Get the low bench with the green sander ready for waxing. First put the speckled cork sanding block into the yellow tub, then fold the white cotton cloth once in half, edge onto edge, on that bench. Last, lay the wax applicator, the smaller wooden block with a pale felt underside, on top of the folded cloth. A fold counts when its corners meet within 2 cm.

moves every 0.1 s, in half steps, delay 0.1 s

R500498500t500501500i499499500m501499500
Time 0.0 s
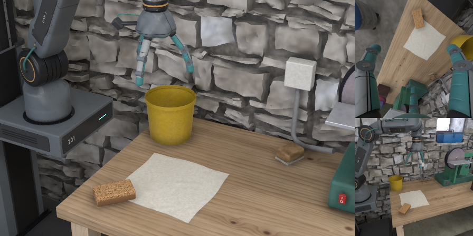C528 R486639574500600500546500589142t500418647i571541647m429541647e429587628

Rt500503500i496498501m504498501
Rt500503500i483490505m517490505
Ri483490505m517490505
Rt500501500i483490504m517490504
Ri484491502m516491502
Ri488493501m512493501
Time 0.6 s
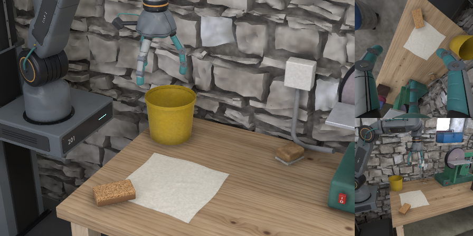C528 R486639574500600500546500589116t500422647i552530652m448530652e429587628

Ri490494500m510494500
Ri493496499m507496499
Ri495497499m505497499
Rt500498500i495497498m505497498
Rt500497500i495497498m505497498
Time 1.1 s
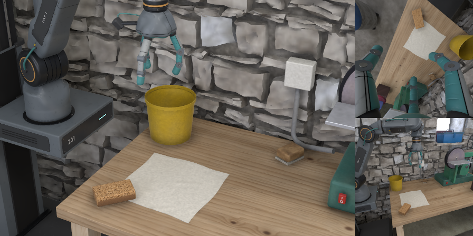C528 R486639574500600500546500589096t500422647i539522652m461522652e429587628

Ri496498498m505498498
Rt500498499i496498497m504498497
Ri496498497m504498497
Ri496498497m504498497
Rt500499500
hold
R498498500
hold
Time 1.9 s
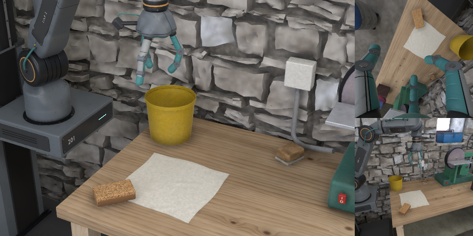C528 R486639574500600500546500589084t500417646i530517646m471517646e429587628

hold
R498500502
R498508502e498510502
R498524502e500526500
R498544500e500544500
R500560500e500554500
R500568500e498556502
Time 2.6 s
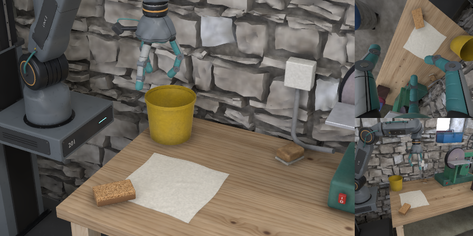C528 R485643575500600500546500589084t500417646i530517646m471517646e429590628

R500564500e500556502
R498558500e500556502
R498554500e500556500
R498552500e500556500
R500542500e500556498
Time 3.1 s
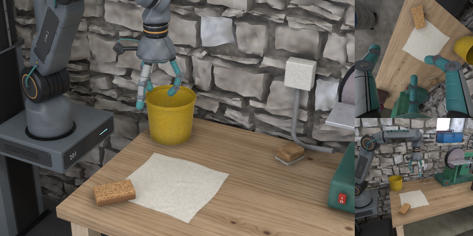C528 R485656575500600500546500589084t500417646i530517646m471517646e429601629

R500526500e502542498
hold
hold
hold
hold
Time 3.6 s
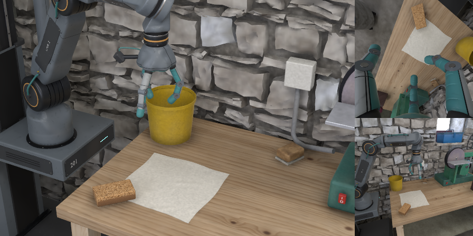C528 R485660574500600500546500589084t500417646i530517646m471517646e429609628

R496506501500508500500
R493512503500516500500
R491522505500528500500
R489530506500538500500
R487536506500544500500
R485540506500548500500
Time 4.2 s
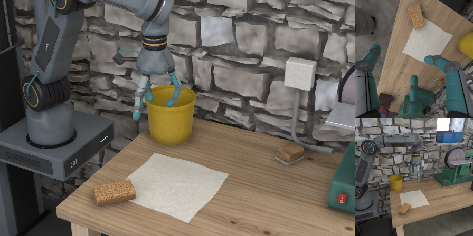C528 R484663575500600500557500582084t500417646i530517646m471517646e428608629

R485540506500550500500
R485540508500550500500
R485540508500550500500
R485540508500550500500
R485540506500550500500
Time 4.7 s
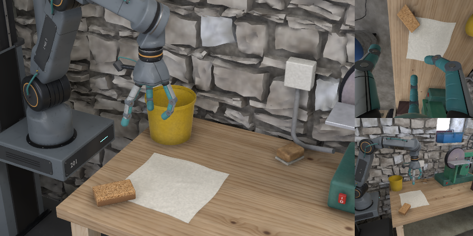C528 R482671576500600500580500559084t500417646i530517646m471517646e426606631

R485540506500550500500
R485540508500550500500
R485540508500550500500
R485540508500550500500
R485540506500552500500
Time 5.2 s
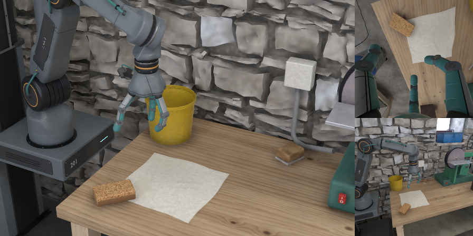C528 R479679578500600500596500529084t500417646i530517646m471517646e424605632

R485540506500550500500
R485540508500550500500
R485540508500550500500
R485540508500550500500
R485542506500550500500
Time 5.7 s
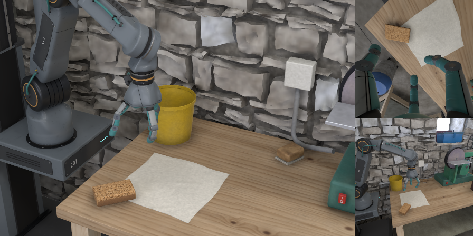C528 R476687579500600500600500495084t500417646i530517646m471517646e423605633

R485542506500550500500
R485540506498550500500
R485540508498550500500
R485540508500550500500
R485540508500550500500
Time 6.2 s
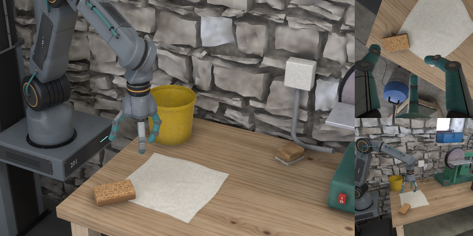C528 R473696580500600500592500461084t500417646i530517646m471517646e422605633

R485540508500552500500
R485540506500550500500
R485540506500550500500
R485540506500550500500
R485540508500550500500
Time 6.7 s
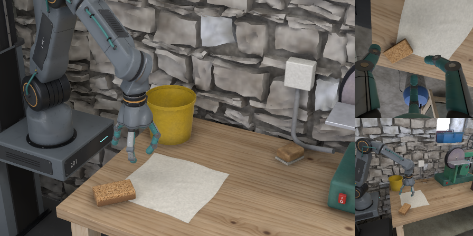C528 R470704582500600500574500432084t500417646i530517646m471517646e423605632

R485540508500550500500
R485540506500550500500
R487538506500548500500
R489532506500540500500
R491524505498530500500
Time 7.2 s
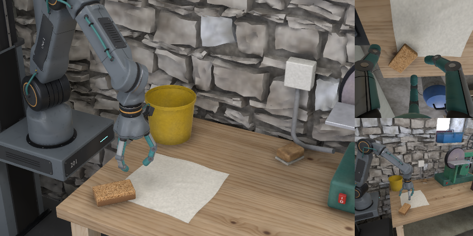C528 R468712583500600500546500411084t500417646i530517646m471517646e423606631

R493514503500518500500
hold
R498502500500504498500
R500500500
hold
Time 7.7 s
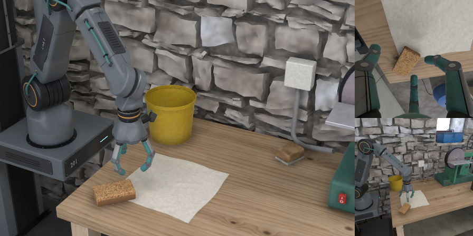C528 R466715583500600500534500406084t500417646i530517646m471517646e424606630

hold
R488510488
R475524476500502500500
R464542462500504500500
R458558457
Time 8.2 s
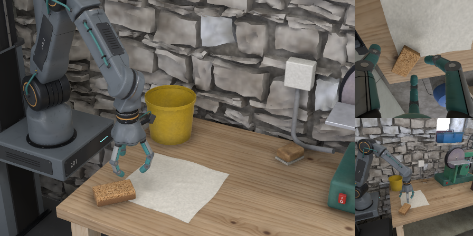C528 R465717582501600500533500406084t500417646i530517646m471517646e424606629

R464568462500504502500
R474572474
R486566486
R495558495
R498540500
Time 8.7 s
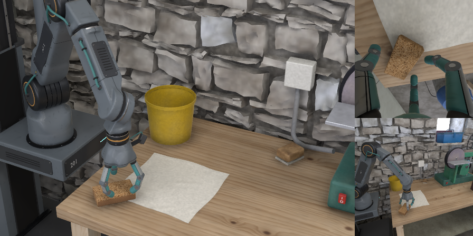C528 R459729575500600500531500405084t500417646i530517646m471517646e426611620

hold
hold
hold
hold
Rt500508501i492495501m509495501
Rt500515503m508495501
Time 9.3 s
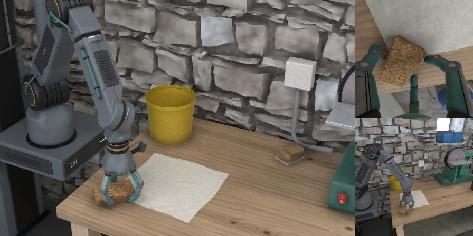C528 R459735575500600500531500405084t500417646i530517646m471517646e428613617

Rt500515503i491495501m509495501
Rt500515501i493496499m506496499
Rt500513500
Rt500512499
Rt500514499i497497499m503496499
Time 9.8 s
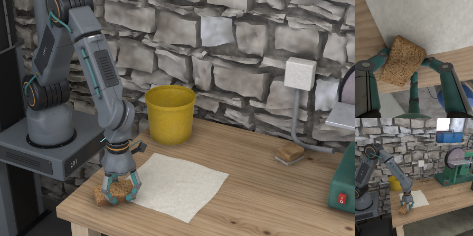C528 R459735575500600500531500405057t500437649i520512647m480512647e428613617

Rt500517498i496495499m505494498
Rt500520498i495492498m506490497
Rt500524497i494488497m508487496
Rt500529497i493484496m508483495
Ri492481494m508481494
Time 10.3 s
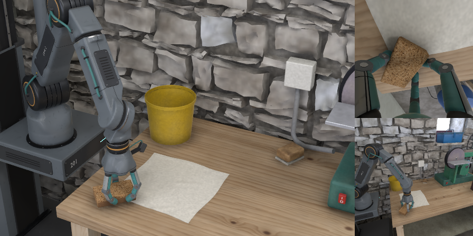C528 R459735575500600500531500405055t500442647i519515648m481515648e428613617

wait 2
Rt500512499i499495498m501495498
Rt500520498i499492497m502491497
Rt500526497i500490496m502488495
Rt500528496i499486495m504483494
Rt500528496i497483494m506482493
R500496500t500529496i494482494m507481494
R500478500
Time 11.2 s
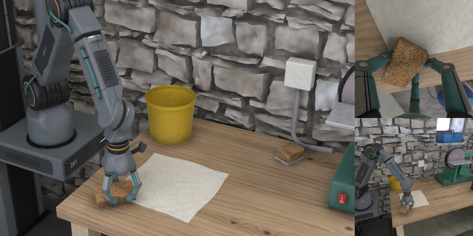C528 R459735575500600500531500405055t500443646i520515646m481515646e428613617

R501456504500498498500
R508432524501496496500
R519416546501492496500
R529406569503488494500
R537404585503486492500
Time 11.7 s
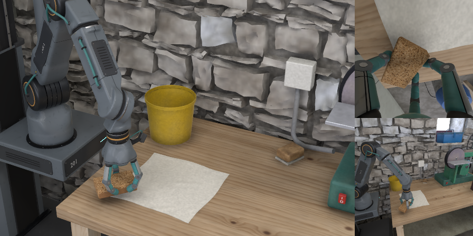C528 R460726578501600500533500405054t500443646i519515646m481515646e425609623

R540404593503484492500
R541406598503484492500
R541406600503484492500
R541406600506484491500
R543406600506482491500
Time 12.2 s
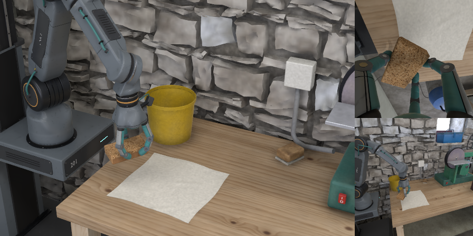C528 R468708596506600501542499409054t500443646i519515646m481515646e417601640

R544408602506482491500
R546416607504482490500
R549426611504482488500
R550442617504480488500
R554456622504478488500
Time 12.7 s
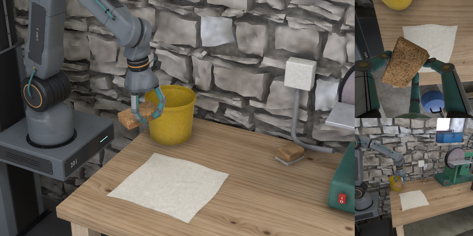C528 R477690616512599504552497415054t500443646i519515646m481515646e409598652

R555470626504478488500
R557484628502478486500
R557492628502478486500
R556498630502478486500
R555502626502480486500
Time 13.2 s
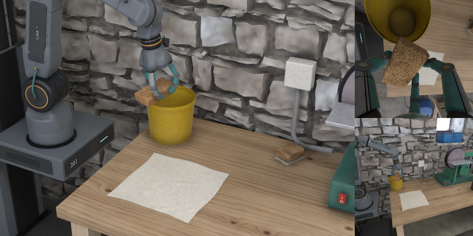C528 R488685641519598507564493423054t500443646i519515646m481515646e406597658

R554504620502480486500
R544504602502484488500
R536502579502486490500
R522500550
hold
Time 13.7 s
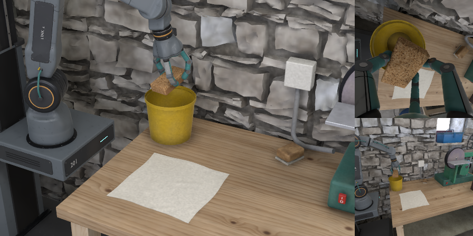C528 R498685663525596510572488432054t500443646i519515646m481515646e409597661

hold
hold
R500500500502500500500
hold
hold
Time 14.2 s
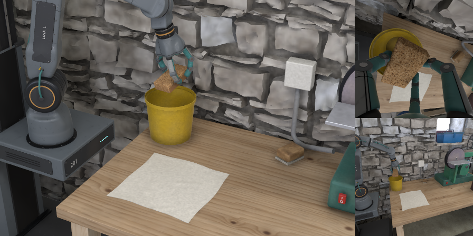C528 R500685666526596511573487433054t500443646i519515646m481515646e410597661

R498516502
R495536503
R495560507
R495576507
R495586505
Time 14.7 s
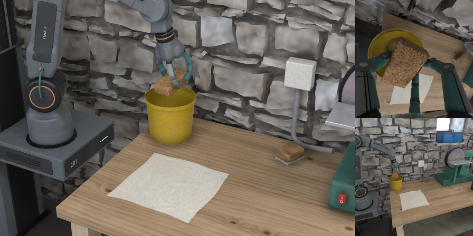C528 R499690667526596512573488433054t500443646i519515646m481515646e411598661

R496592501
R498596500
R498596500
R498588498
R498576498
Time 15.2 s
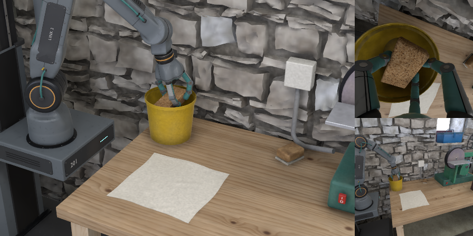C528 R499708668526596512573488433054t500443646i519515646m481515646e421600661

R498562498
R498552500
R498544500
R498538500
R498526498
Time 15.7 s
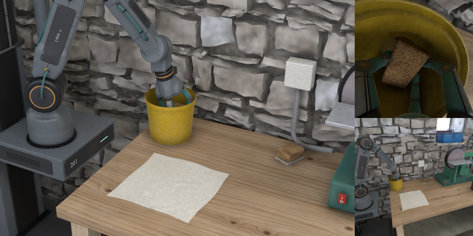C528 R499721668526596512573488433054t500443646i519515646m481515646e430603661

R498514498
hold
hold
R500500500
hold
Rt500490500i502501500m498501500
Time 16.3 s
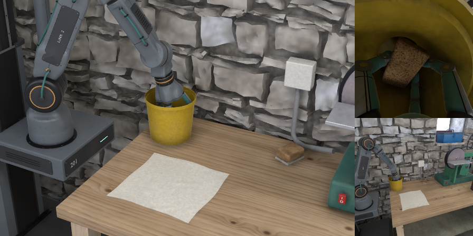C528 R499725667526596512573488433054t500443646i519515646m481515646e432604661

Rt500484498i504502500m496502500
Rt500480496i505503500m495503500
Rt500483496i503502500m497502500
Rt500496500i500499500m499499500
Rt500505502i499497500m501497500
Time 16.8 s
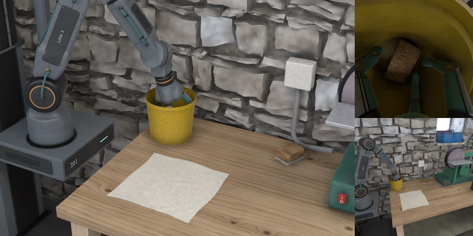C528 R499725668526596512573488433074t500422643i523517646m477517646e432604661

Rt500509503m502496500
Rt500507502m501498500
Rm500499500
Rt500502501i501500501m499500500
hold
Rt500501500
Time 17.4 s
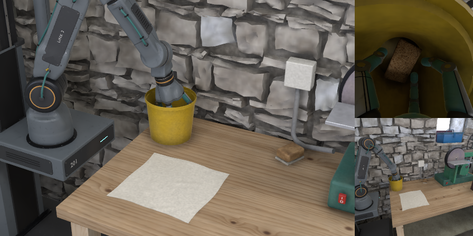C528 R499725668526596512573488433065t500432647i523514647m478514646e432604661

Ri500499500
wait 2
R498476500t500520500m499500500
R498452500
R500418500t500518500
R500394498t500511500
R500376498t500512500
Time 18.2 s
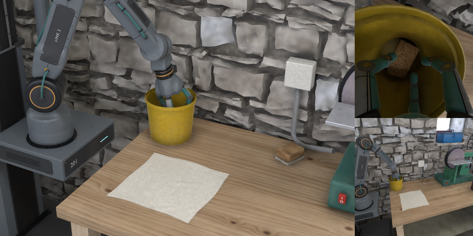C528 R499717668526596512573488433052t500452647i523513647m477514647e428602661

R498368498t500512500
R495366493t500512500
R489372482t500509500
R469400451t500506498i491495497m509495497
R450434419498500502500t500505500i500501500m500499500
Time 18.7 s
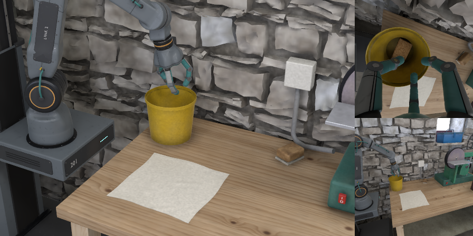C528 R498692666527596512573488433040t500469647i523513647m477514646e412598661

R434466394t500507498i493496497m507496497
R426484381498502502500t500513496i488493494m512493494
R421494376t500500501i504502501m496502501
R421500372497502504500t500496502
R421508374
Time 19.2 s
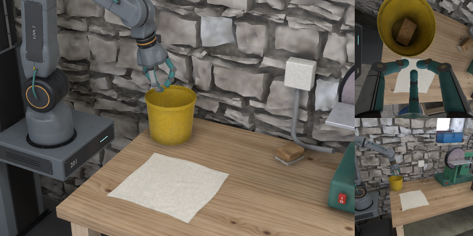C528 R485686646526596511573488433023t500477645i516509644m484509644e400596660

R421518374
R422530376497502504500
R422544378
R427558383495502503500
R429570385
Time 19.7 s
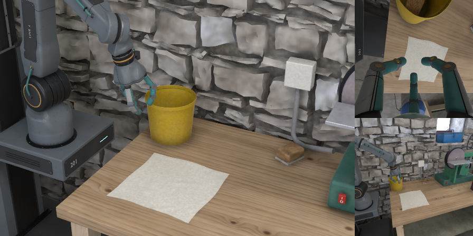C528 R470690621525596510573488432038t500473647i523513647m477513646e398596659

R432580390
R434586394
R435590397498502502500
R435592399
R435590401495502503500
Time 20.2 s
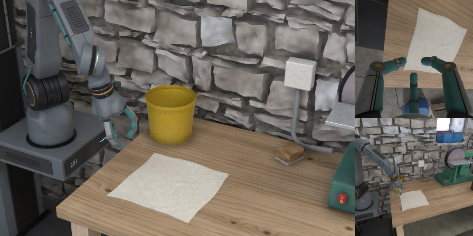C528 R457706600525597509572488432038t500473647i523513647m477513646e405598648

R438586405
R448574419
R459558437
R474536459
R487518480
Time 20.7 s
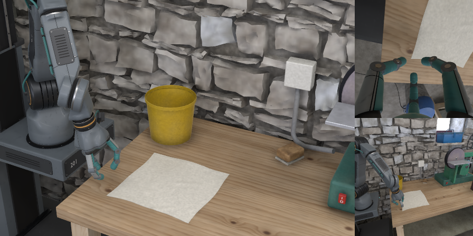C528 R446720584524597508572488432038t500473647i523513647m477513646e409602630

hold
R498502498
hold
hold
R516506503500504500500
R533514507500510500500
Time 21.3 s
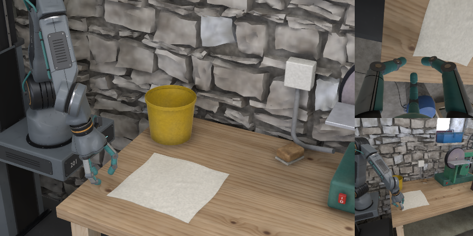C528 R445722583523597507572488432038t500473647i523513647m477513646e409604627

R557524511500514500500
R570532515500518500500
R576540516500520500500
R570546515500520500500
R551548510
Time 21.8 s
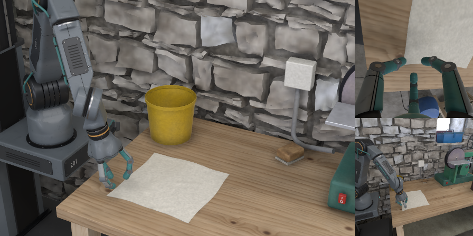C528 R457728585523597505564488424038t500473647i523513647m477513646e416606625

R530546505
R512540502
R504532501
hold
hold
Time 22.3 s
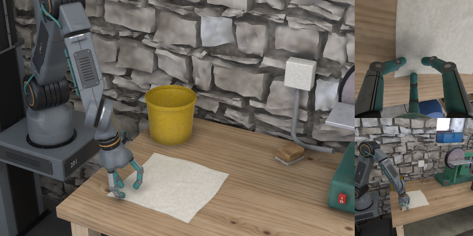C528 R462736586524597504561488422038t500473647i523513647m477513646e422610620

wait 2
R500504500t500504500i496498500m503498500
hold
Ri496497500m503498500
Rt500504501i496497500m503498501
Ri496497500m503498501
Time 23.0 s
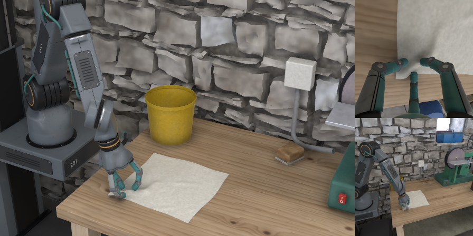C528 R462736586524597504561488422029t500478646i520511647m480512646e423610620

Rt500503501i496498500m503498501
Rt500504500i495498500m504497500
Rt500505500i495498500m504497500
Ri495497500m504497500
Rt500504501i495497500m504498501
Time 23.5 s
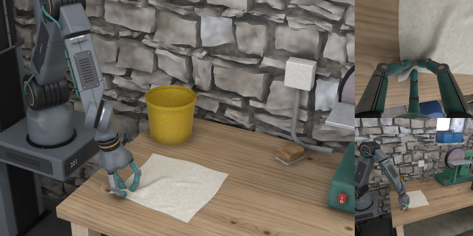C528 R462737586524597504561488422015t500485646i513508647m486508646e423610620

Rt500504501i495497500m504498501
Rt500504500i495497499m504497500
Rt500505500i495497500m504497500
Rt500505500i495497500m505497500
Rt500505500i495497499m505497500
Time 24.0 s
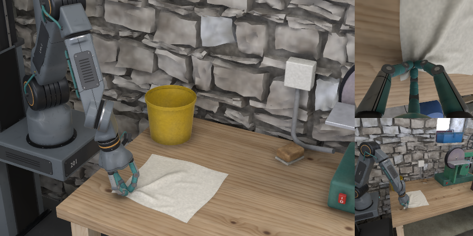C528 R462737586524597504561488422004t500491647i508505648m492506647e423610620

Rt500506499i493496498m505496499
Rt500503499i494497497m503497498
Rt500509495i486493492m511493493
Rt500515491i478488486m519488487
Rt500519489i474486482m523486483
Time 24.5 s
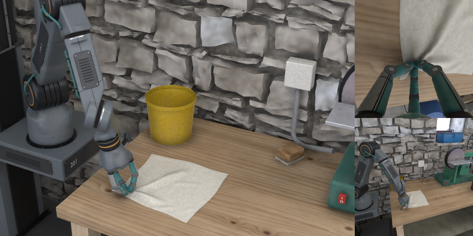C528 R462736586524597503561488422001t500492647i508504649m493505648e423610620

hold
hold
hold
hold
hold
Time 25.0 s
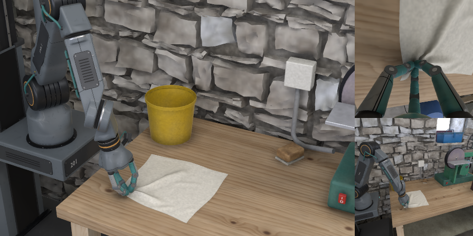C528 R462736585524597504561488422000t500493647i508503649m493506647e423610620

hold
R504486503502508500500
R510468502504516503500
R525446498505524505500
R540430490507532507500t500513493i480490487m517488489
R560428479506536511500t500509495i485493491m512491493
R578434468506540515500
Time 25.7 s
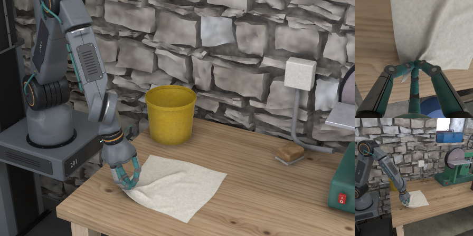C528 R465730585523597504552491415000t500493647i506502648m493506648e422608624

R590448458503540517500
R597464451503540519500
R600482445501540518500i487494492
R600500443501540518500
R595520440499540516500t500510495i486493491m514490491
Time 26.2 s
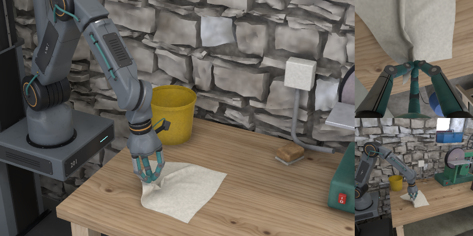C528 R482720577512599502529498404000t500493647i506502648m493506648e431612623

R588536441500540514500t500509496i487494492m512491492
R573554447500540512500t500510495i485493491m515489491
R556564454498540510500t500509495i487494492m512491492
R536564465499536508500t500510495i485493491m515489491
R520556475497528504500t500512494i483491489m517488489
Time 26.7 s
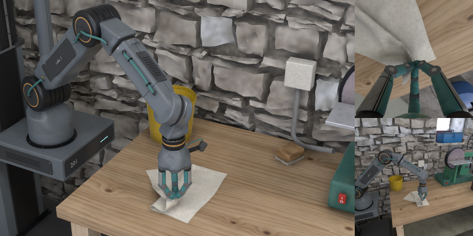C528 R498728566502600501502501400000t500493647i506502648m493506648e447627613

R508536485498518502500t500510495i485493491m515489491
Rt500509495i487494492m512491492
hold
hold
hold
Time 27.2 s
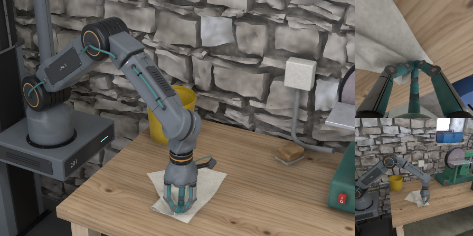C528 R501735563500600500489500401000t500493647i506502648m493506648e451633609

hold
R491498505
R485498508
R478496509
R478496509
R483496507
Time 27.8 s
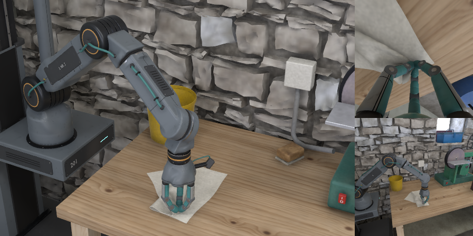C528 R499735563500600500489499401000t500493647i506502648m493506648e450631610

hold
hold
hold
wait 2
R495482503
R491470505
